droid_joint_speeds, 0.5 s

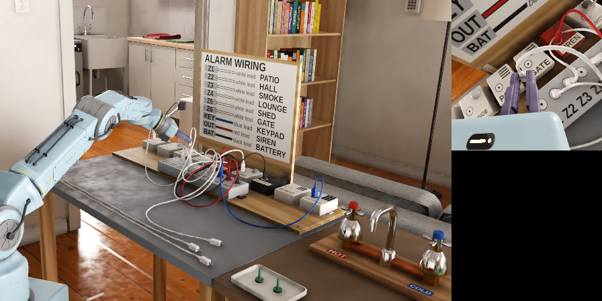R joints 9 61 21 45 -101 74 -109, 835 -162 890, 42 -74 -52, -87 -49 -2, 11. Torso joints 357. Base. Camera -759 -726 1344, 93 25 -28, 27 -96 4

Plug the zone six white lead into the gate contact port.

[-0.01, 0.05, -0.02, -0.08, -0.01, -0.02, -0.03, 1.00, 0.000, 0.000, 0.000, 0.000]
